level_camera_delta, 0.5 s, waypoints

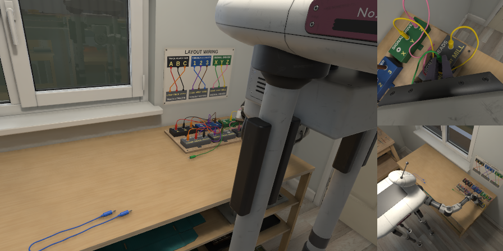R 354 553 1266, 17 74 65, 96 1 -26, 11. Base. Camera 616, 3 41 91, 100 -7 0

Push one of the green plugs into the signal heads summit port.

R499502499498500501489 B500500500
